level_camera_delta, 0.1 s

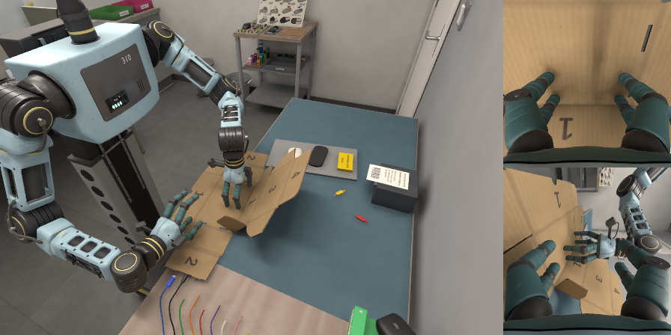R -200 580 475, 44 16 88, 6 -99 14, 83, tips 19 -50 131, 19 50 131, -19 50 131, -19 -50 131. L -78 651 594, 0 100 0, 35 0 94, 86, tips 18 50 131, 19 -52 131, -19 -50 131, -19 50 131. Base. Camera 1467, -4 67 74, 100 6 0

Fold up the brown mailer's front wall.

R441504533507513496501t500500500i500500500m500500500r500500500 L500509501500500500499t501501500i500502500m500500500r500499500
